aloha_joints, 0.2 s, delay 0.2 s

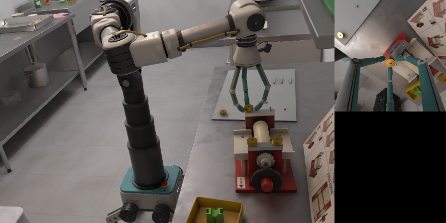R joints 90 66 -80 83 -92 98 -86, 541 -412 174, 0 0 -100, 22 -98 0, 34, tips 0 -23 199, 21 12 200, -20 11 200. Torso joints 390. Base. Camera 590 -1459 727, -26 85 -46, 97 22 -13
[1.564, 1.151, -1.400, 1.452, -1.609, 1.717, -1.497, 0.20, 0.000, -0.023, 0.199, 0.021, 0.012, 0.200, -0.020, 0.011, 0.200, 0.390, 0.000, 0.000, 0.000]

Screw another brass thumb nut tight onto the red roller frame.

[1.568, 1.154, -1.404, 1.453, -1.606, 1.712, -2.544, 0.20, 0.000, -0.023, 0.199, 0.021, 0.012, 0.200, -0.020, 0.011, 0.200, 0.390, 0.000, 0.000, 0.000]
